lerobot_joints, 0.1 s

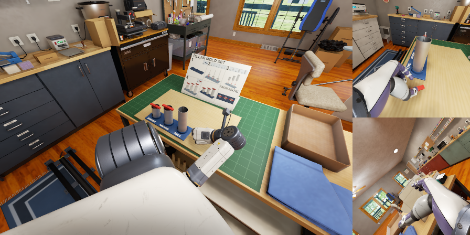R joints -9 23 43 120 -87 47 -145, 472 -401 317, 60 80 3, 78 -60 18, 96, tips 15 -12 123, 21 106 124, 4 106 125, -13 107 122, -28 104 102. L joints 7 -1 10 113 -62 -115 125, 385 443 77, 31 57 -76, 88 -48 0, 12, tips 15 -27 124, 15 -66 125, 6 -44 74, -10 -40 66, -22 -39 59. Torso joints 771. Base. Head 65 44. Camera 84 74 626, 30 66 -69, 91 -42 0
{"right_j1.pos": -9.4, "right_j2.pos": 23.3, "right_j3.pos": 43.0, "right_j4.pos": 120.0, "right_j5.pos": -86.8, "right_j6.pos": 46.9, "right_j7.pos": -145.2, "right_grip.pos": 100, "right_thumb_x.pos": 14.9, "right_thumb_y.pos": -12.0, "right_thumb_z.pos": 123.1, "right_index_x.pos": 21.1, "right_index_y.pos": 105.6, "right_index_z.pos": 124.2, "right_middle_x.pos": 3.9, "right_middle_y.pos": 106.3, "right_middle_z.pos": 125.3, "right_ring_x.pos": -12.5, "right_ring_y.pos": 106.7, "right_ring_z.pos": 121.6, "right_little_x.pos": -28.1, "right_little_y.pos": 104.4, "right_little_z.pos": 102.2, "left_j1.pos": 6.5, "left_j2.pos": -1.4, "left_j3.pos": 9.6, "left_j4.pos": 113.4, "left_j5.pos": -62.3, "left_j6.pos": -114.9, "left_j7.pos": 125.3, "left_grip.pos": 13, "left_thumb_x.pos": 15.0, "left_thumb_y.pos": -27.4, "left_thumb_z.pos": 124.3, "left_index_x.pos": 15.4, "left_index_y.pos": -65.8, "left_index_z.pos": 125.3, "left_middle_x.pos": 6.5, "left_middle_y.pos": -43.8, "left_middle_z.pos": 73.8, "left_ring_x.pos": -10.1, "left_ring_y.pos": -40.1, "left_ring_z.pos": 65.8, "left_little_x.pos": -21.7, "left_little_y.pos": -39.2, "left_little_z.pos": 59.4, "t1.pos": 770.6, "forward.pos": 0.0, "left.pos": 0.0, "turn_left.pos": 0.0, "pan.pos": 65.3, "tilt.pos": 43.9}

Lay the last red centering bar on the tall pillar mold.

{"right_j1.pos": -9.4, "right_j2.pos": 23.3, "right_j3.pos": 43.1, "right_j4.pos": 120.0, "right_j5.pos": -86.8, "right_j6.pos": 46.9, "right_j7.pos": -145.2, "right_grip.pos": 100, "right_thumb_x.pos": 14.9, "right_thumb_y.pos": -12.0, "right_thumb_z.pos": 123.1, "right_index_x.pos": 21.1, "right_index_y.pos": 105.6, "right_index_z.pos": 124.3, "right_middle_x.pos": 3.9, "right_middle_y.pos": 106.3, "right_middle_z.pos": 125.3, "right_ring_x.pos": -12.6, "right_ring_y.pos": 106.7, "right_ring_z.pos": 121.6, "right_little_x.pos": -28.1, "right_little_y.pos": 104.3, "right_little_z.pos": 102.2, "left_j1.pos": 6.4, "left_j2.pos": -1.5, "left_j3.pos": 9.7, "left_j4.pos": 113.2, "left_j5.pos": -62.2, "left_j6.pos": -114.6, "left_j7.pos": 125.5, "left_grip.pos": 13, "left_thumb_x.pos": 14.9, "left_thumb_y.pos": -27.7, "left_thumb_z.pos": 124.5, "left_index_x.pos": 15.3, "left_index_y.pos": -66.2, "left_index_z.pos": 125.3, "left_middle_x.pos": 6.4, "left_middle_y.pos": -43.8, "left_middle_z.pos": 73.8, "left_ring_x.pos": -10.1, "left_ring_y.pos": -40.1, "left_ring_z.pos": 65.0, "left_little_x.pos": -21.5, "left_little_y.pos": -39.2, "left_little_z.pos": 59.6, "t1.pos": 770.6, "forward.pos": 0.1, "left.pos": 0.0, "turn_left.pos": 0.0, "pan.pos": 65.3, "tilt.pos": 43.9}
